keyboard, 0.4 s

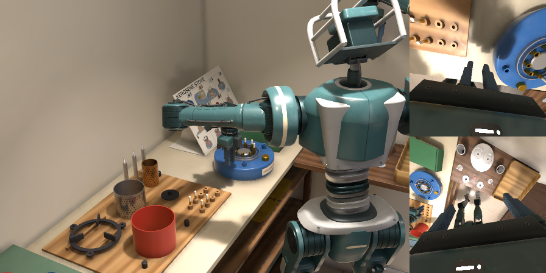R 593 584 1891, 0 100 0, 99 0 12, 110. L 66 977 1678, -1 100 0, 53 0 85, 22. Base. Camera 1101, -1 46 89, 100 3 0

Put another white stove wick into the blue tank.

L> a51 f19 s76 q2
